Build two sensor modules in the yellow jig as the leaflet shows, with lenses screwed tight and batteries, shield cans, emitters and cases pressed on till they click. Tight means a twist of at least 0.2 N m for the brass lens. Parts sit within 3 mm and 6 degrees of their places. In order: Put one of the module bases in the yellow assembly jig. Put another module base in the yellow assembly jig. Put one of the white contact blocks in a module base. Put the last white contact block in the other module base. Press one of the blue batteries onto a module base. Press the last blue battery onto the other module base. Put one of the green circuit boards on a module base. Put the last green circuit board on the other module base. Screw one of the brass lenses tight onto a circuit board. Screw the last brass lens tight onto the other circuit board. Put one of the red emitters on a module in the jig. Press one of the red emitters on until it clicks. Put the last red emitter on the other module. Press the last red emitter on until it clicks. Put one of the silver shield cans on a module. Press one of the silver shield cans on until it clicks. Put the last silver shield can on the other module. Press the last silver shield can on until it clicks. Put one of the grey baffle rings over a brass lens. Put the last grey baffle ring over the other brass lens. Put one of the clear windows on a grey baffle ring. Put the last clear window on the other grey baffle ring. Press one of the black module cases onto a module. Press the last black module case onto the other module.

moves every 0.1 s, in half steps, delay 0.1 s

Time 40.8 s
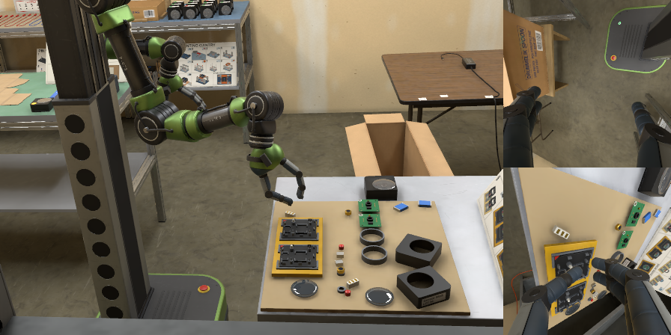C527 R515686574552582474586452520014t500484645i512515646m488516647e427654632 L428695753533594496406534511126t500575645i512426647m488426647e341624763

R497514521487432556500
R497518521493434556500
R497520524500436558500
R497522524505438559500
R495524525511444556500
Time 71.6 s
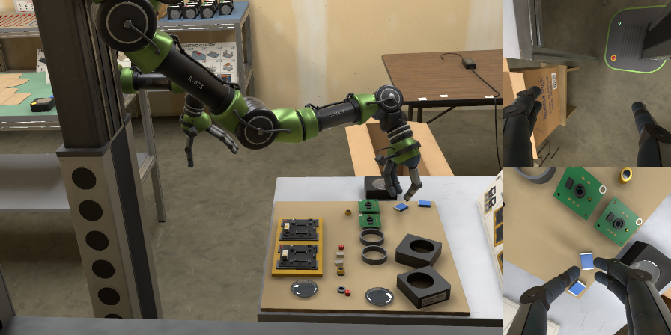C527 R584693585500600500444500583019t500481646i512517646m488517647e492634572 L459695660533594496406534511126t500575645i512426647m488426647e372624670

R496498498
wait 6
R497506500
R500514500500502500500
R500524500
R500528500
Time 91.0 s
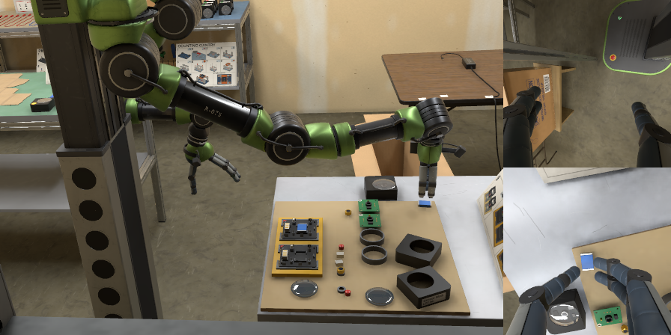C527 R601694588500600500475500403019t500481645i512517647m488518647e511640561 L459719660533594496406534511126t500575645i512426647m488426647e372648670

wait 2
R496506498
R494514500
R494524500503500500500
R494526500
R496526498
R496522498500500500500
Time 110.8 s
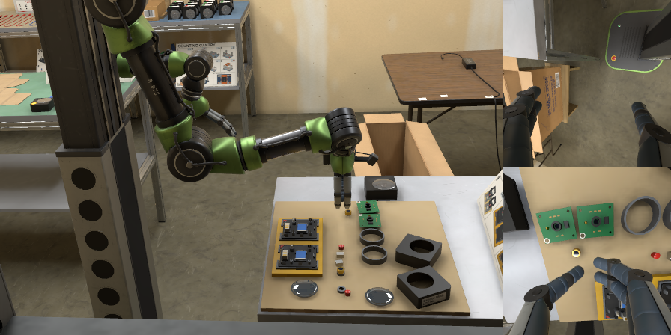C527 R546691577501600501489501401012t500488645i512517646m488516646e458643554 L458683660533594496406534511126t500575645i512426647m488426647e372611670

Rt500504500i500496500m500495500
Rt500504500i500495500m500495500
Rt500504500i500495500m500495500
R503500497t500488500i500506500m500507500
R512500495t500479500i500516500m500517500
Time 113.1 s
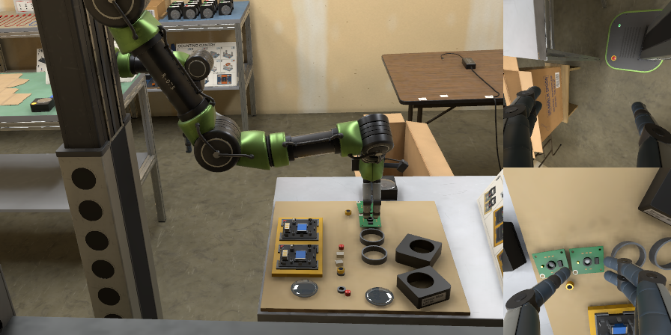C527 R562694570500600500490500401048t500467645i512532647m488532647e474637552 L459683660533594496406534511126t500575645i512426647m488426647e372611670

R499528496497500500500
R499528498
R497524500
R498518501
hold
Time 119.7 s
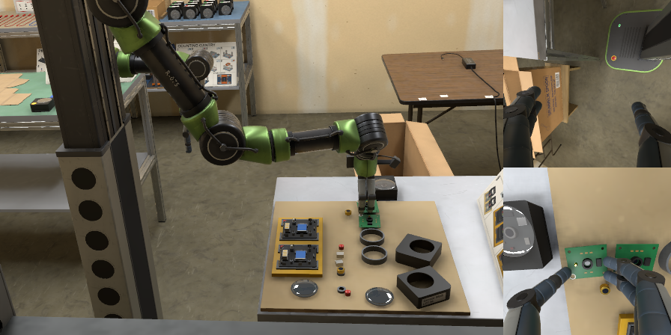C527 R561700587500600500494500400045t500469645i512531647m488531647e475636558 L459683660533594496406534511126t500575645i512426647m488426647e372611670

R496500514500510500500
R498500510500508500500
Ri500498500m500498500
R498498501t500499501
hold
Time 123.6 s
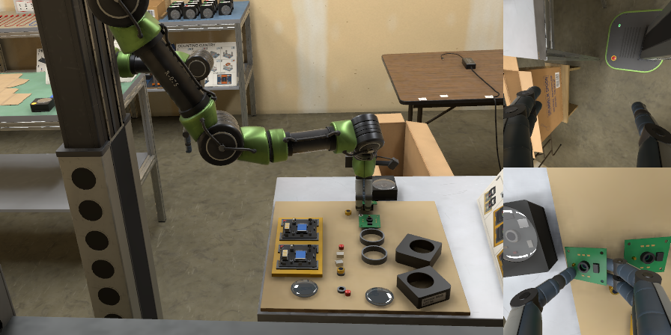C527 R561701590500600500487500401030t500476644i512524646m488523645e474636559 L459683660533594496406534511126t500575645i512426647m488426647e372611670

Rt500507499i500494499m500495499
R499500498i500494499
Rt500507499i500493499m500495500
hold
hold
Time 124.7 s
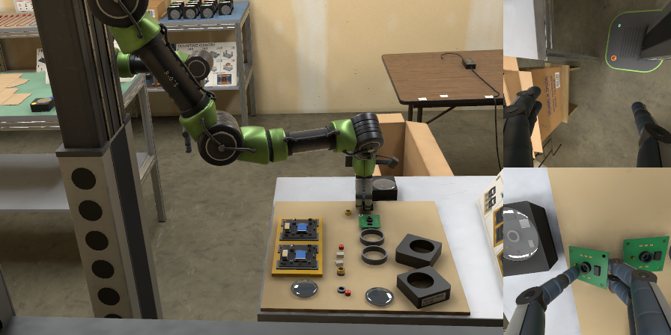C527 R561701590500600500487500401023t500480644i512522646m488518646e474636559 L458683660533594496406534511126t500575645i512426647m488426647e372611670

Rt500494500i500506500m500507500
Rt500485501i500514500m500515501
Rt500483501i500515500m500517501
Rt500486501
Rm500508500
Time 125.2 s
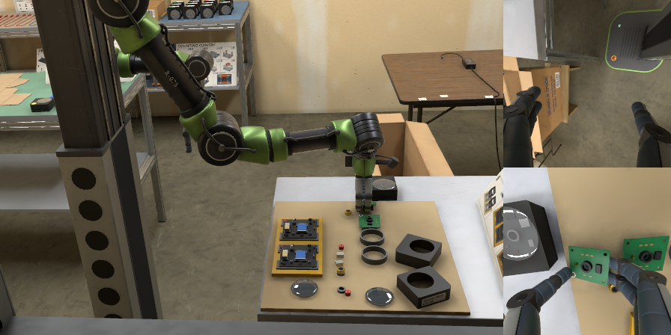C527 R561701590500600500487500401055t500464645i512537646m488535647e474636559 L459683660533594496406534511126t500575645i512426647m488426647e372611670

hold
hold
Rt500499500
Rt500498500i500501500m500502500
R499498498i500502500
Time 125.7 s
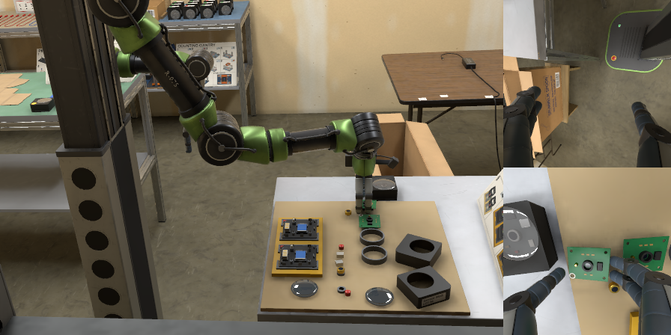C527 R561700590500600500487500401064t500459645i512540646m488540646e474636559 L459683660533594496406534511126t500575645i512426647m488426647e372611670

R499498496t500498500
hold
hold
R497496497
R499494498
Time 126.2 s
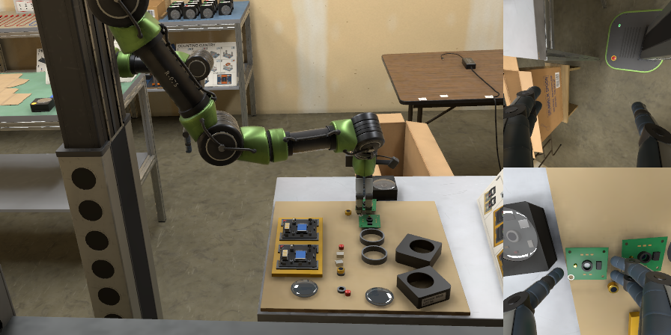C527 R561700589500600500487500401067t500457645i512542646m488541646e474636559 L459683660533594496406534511126t500575645i512426647m488426647e372611670

R499490498
R500488500500502500500t500502500i500498500m500498500
R503486497502506499500t500505500i500495500m500495500
R506486498502510499500
R506488498500514500500t500505500i500495500m500495500
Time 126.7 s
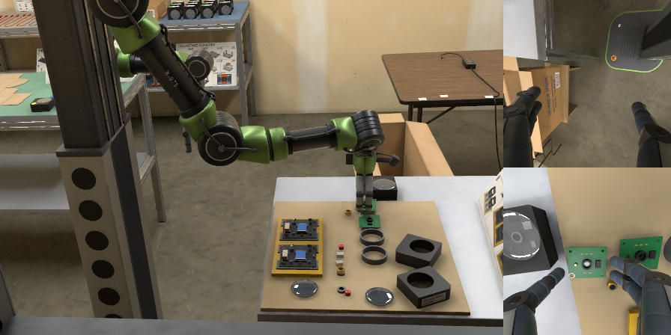C527 R561699589500600500486500401062t500460645i512539646m488539646e474637558 L459683660533594496406534511126t500575645i512426647m488426647e372611670

R507490499500514500500t500505500i500495500m500495500
Rt500503500i500498500m500498500
R504496499500506500500t500501500
Rt500505500i500496500m500496500
Rt500501500i500499500m500499500
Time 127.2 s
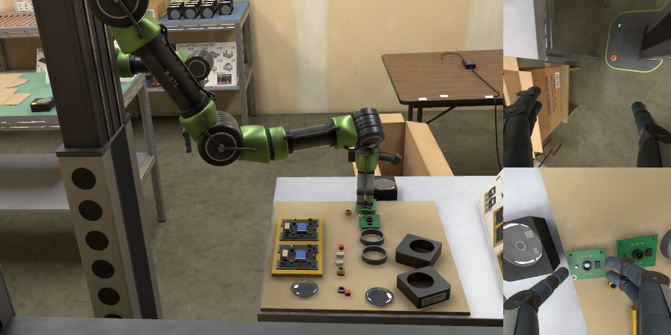C527 R563697589500600500478500402052t500465645i512535646m488534647e474636558 L459683660533594496406534511126t500575645i512426647m488426647e372611670

Rt500506499i500496499m500495499
Rt500499500i500499500m500501500
Rm500501500
Ri500501501
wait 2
R497502500t500501500i500499500m500499500
R496506501t500504500i500496500m500497500
R496510501499500498500t500502500i500498500m500498500
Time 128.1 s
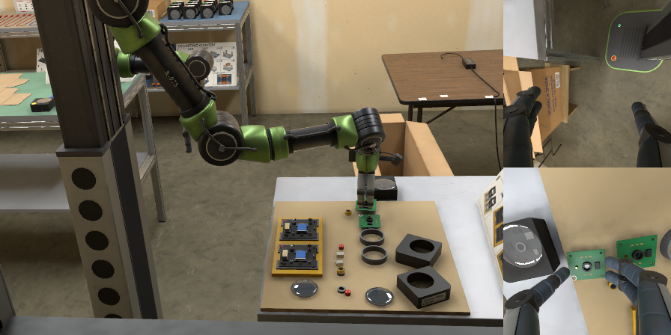C527 R563697589500600500478500402050t500466645i512533647m488533646e474636558 L459683660533594496406534511126t500575645i512426647m488426647e372611670

R496512501t500503500i500497500m500498500
R497510500t500499500i500500499
R499508498i500501500
Rt500499500i500501500
R500502500
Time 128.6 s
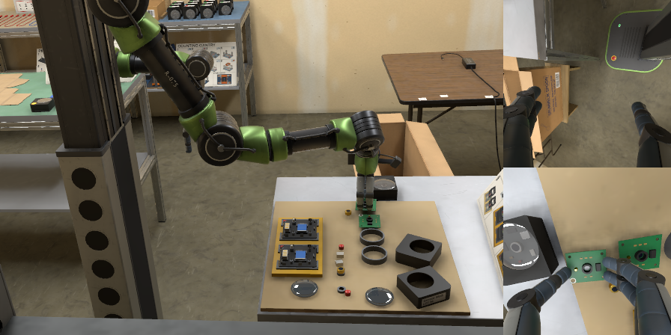C527 R562700589500600500478500402046t500468645i512531646m488531646e474637559 L459683660533594496406534511126t500575645i512426647m488426647e372611670

hold
Rt500505500i500495500m500495500
R497502500
Rm500500501
Rt500505500i500501500m500501500
Rt500503499i500498499m500498499
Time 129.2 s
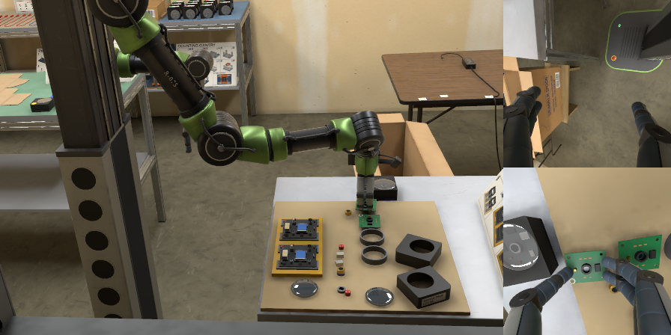C527 R563699589500600500478500402041t500471645i512529647m488530647e474637559 L458683660533594496406534511126t500575645i512426647m488426647e372611670

Rt500504499i500496499m500496499
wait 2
R497500500
R497498500
R497496500
R497492500
hold
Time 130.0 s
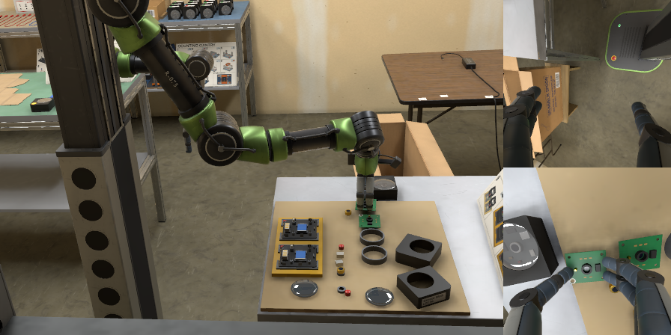C527 R562699589500600500478500402041t500472645i512530646m488530646e473637559 L459683660533594496406534511126t500575645i512426647m488426647e372611670

R499492498
R499494498
hold
hold
hold
R496492498
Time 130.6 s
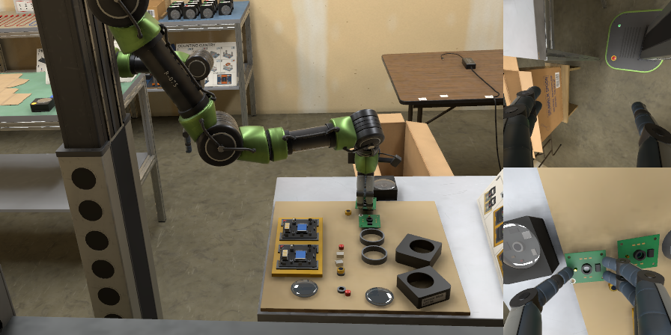C527 R562698589500600500478500402041t500471645i512530646m488530646e473637558 L459683660533594496406534511126t500575645i512426647m488426647e372611670

R490484495
R474472485500498500500
R454464471500496500500
R427464452500494500500
R403468436500492500500
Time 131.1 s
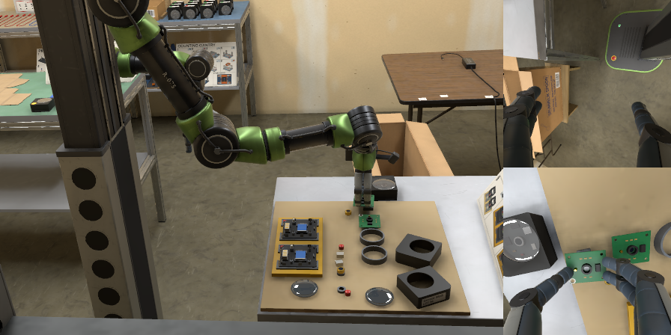C527 R560695587500600500479500402041t500471645i512530646m488530646e470638558 L459683660533594496406534511126t500575645i512426647m488426647e372611670

R385478424500492500500
R377488418501490502500
R373496416501490502500
R375500418500490503500
R384502423498492501500
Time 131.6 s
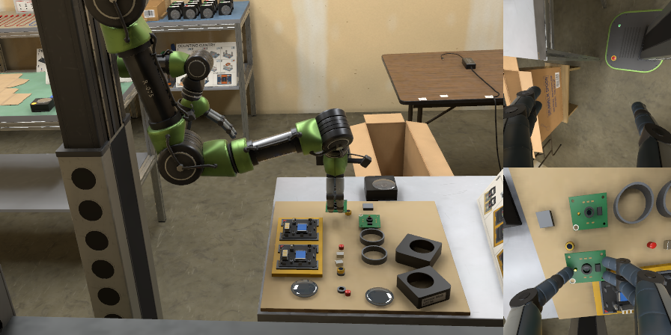C527 R539691573501600501485501401041t500471645i512530646m488530646e450645553 L458683660533594496406534511126t500575645i512426647m488426647e372611670

R398502432498492501500
R423504450
R449504468
R472504482
R487502490
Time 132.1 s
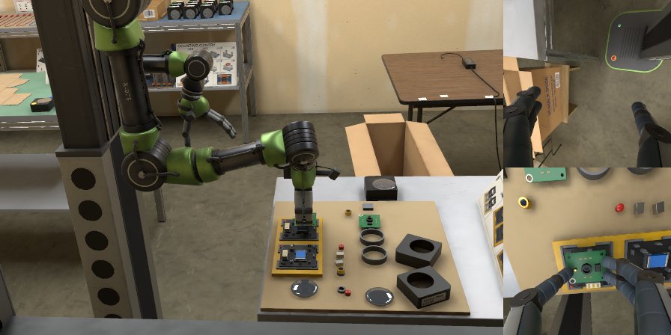C527 R520691561501600500489501401041t500471645i512530646m488530646e433646552 L458683660533594496406534511126t500575645i512426647m488426647e372611670

hold
hold
hold
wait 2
R500502500
hold
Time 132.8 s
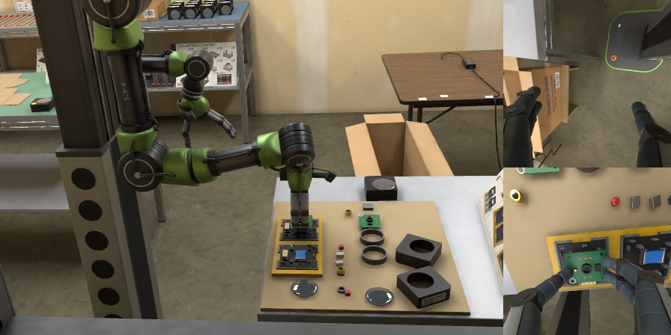C527 R519692560500600500489500401041t500471645i512530646m488530646e432646552 L458683660533594496406534511126t500575645i512426647m488426647e372611670

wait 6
R500500500
R500502500
R500504500
R500506500
R500506500
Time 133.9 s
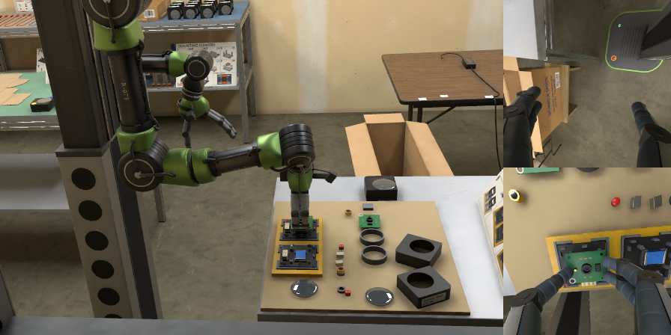C527 R519692560500600500489500401041t500471645i512530646m488530646e432646552 L458683660533594496406534511126t500575645i512426647m488426647e372611670

R500508500
R500508500
R500508500
hold
hold
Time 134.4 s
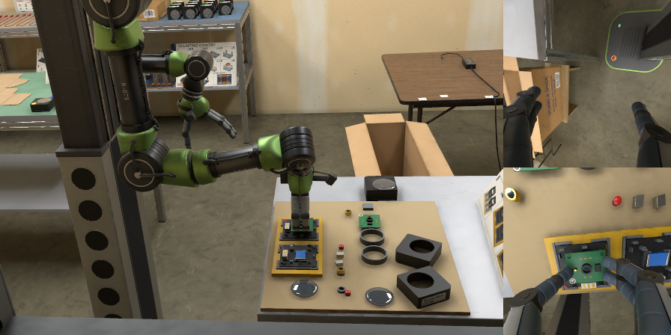C527 R519694560500600500489500401041t500471645i512530646m488530646e432646552 L458683660533594496406534511126t500575645i512426647m488426647e372611670

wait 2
R500502500t500507498i500494499m500494499
R500504500t500509498i500493499m500493499
R500506500i500492499
hold
Rt500505499i500495499m500495499
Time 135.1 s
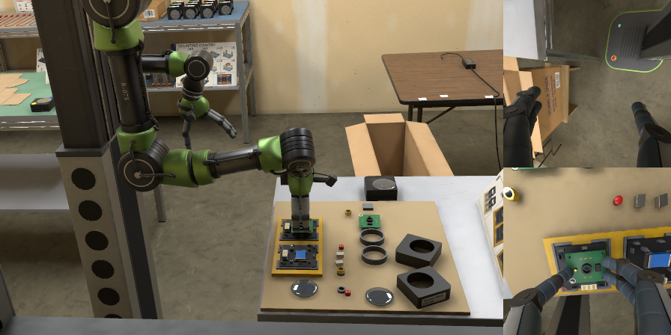C527 R519695560500600500489500401041t500472645i512530647m488530647e432646552 L458683660533594496406534511126t500575645i512426647m488426647e372611670

Rt500499500i500499500m500499500
Rt500495500i500502500m500502500
Ri500503500m500503500
Rt500495500
Rt500498500
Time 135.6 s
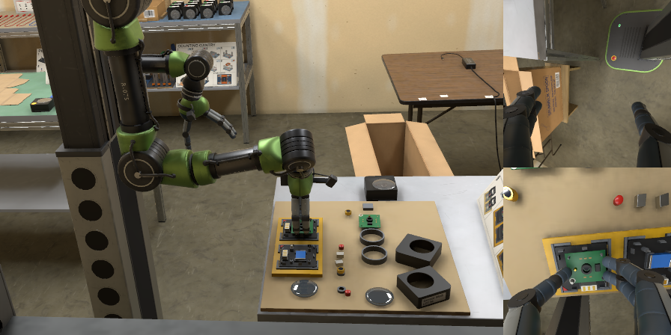C527 R519695560500600500489500401046t500468645i512531647m488531647e432646552 L458683660533594496406534511126t500575645i512426647m488426647e372611670

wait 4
R498498501
R498496501
R498492501
R500486500
R511476501
R528468505i500499500m500499500
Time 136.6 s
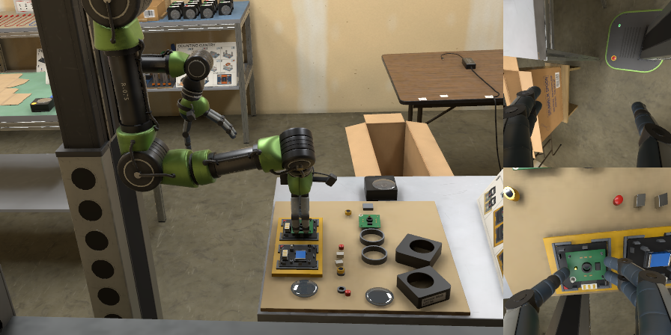C527 R519694560500600500489500401049t500466645i512532647m488532647e432646552 L458683660533594496406534511126t500575645i512426647m488426647e372611670

R556466513t500501500
R582472519500502500500
R609480526
R624488528500504500500
R634498531
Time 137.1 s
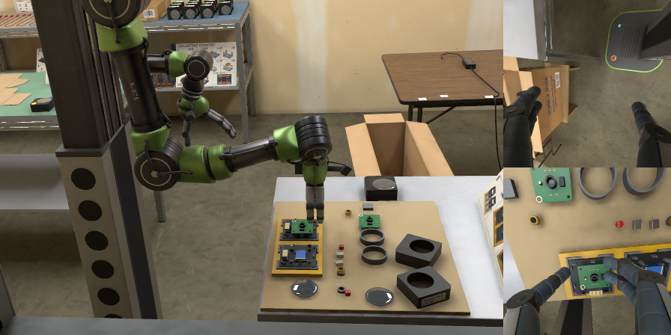C527 R530689562500600500489500401047t500467645i512532647m488532647e443646551 L458683660534594496406534511126t500575645i512426647m488426647e372611670

R634506531500504500500
R622514530
R604520524
R575522517
R547518512
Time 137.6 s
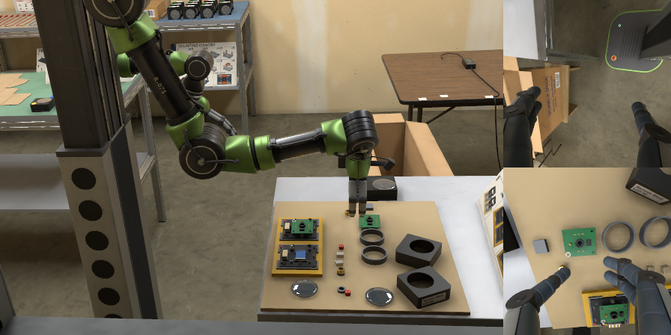C527 R557691568499600500487500401047t500467645i512532647m488532647e470638552 L459683660533594496406534511126t500575645i512426647m488426647e372611670

R524512506
R510506502
R503502500502502499500
hold
hold
